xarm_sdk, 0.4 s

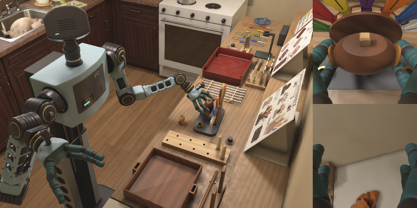R 437 -450 550, 95 -19 -24, -23 -97 -13, 112, tips 19 -66 131, 19 66 131, -19 66 131, -19 -66 131. L 478 515 103, 79 5 -61, 6 -100 0, 87, tips 19 51 131, 19 -52 132, -19 -52 131, -19 52 132. Base. Camera 832 -795 1168, -36 70 -62, 89 45 -1
right.set_servo_cartesian([436.7, -450.4, 549.7, -152.9, -74.1, -39.5])
right.set_gripper_position(850)
right.move_thumb(18.6, -65.8, 131.2)
right.move_index(18.6, 65.7, 131.2)
right.move_middle(-18.6, 65.7, 131.2)
right.move_ring(-18.6, -65.7, 131.2)
left.set_servo_cartesian([478.4, 514.6, 103.1, -179.7, -52.6, 3.2])
left.set_gripper_position(660)
left.move_thumb(18.5, 51.1, 130.9)
left.move_index(18.6, -51.9, 131.7)
left.move_middle(-18.6, -52.2, 131.5)
left.move_ring(-18.6, 51.7, 131.8)
base.move(0.0, 0.0, 0.0)

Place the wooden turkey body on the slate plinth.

right.set_servo_cartesian([436.4, -450.3, 549.8, -152.8, -74.1, -39.6])
left.set_servo_cartesian([478.9, 513.1, 96.7, -179.8, -52.7, 3.1])
left.set_gripper_position(548)
left.move_thumb(18.3, 35.2, 131.2)
left.move_index(18.6, -27.8, 131.5)
left.move_middle(-18.6, -26.7, 131.2)
left.move_ring(-18.6, 26.8, 131.6)
base.move(0.1, -0.1, 0.0)
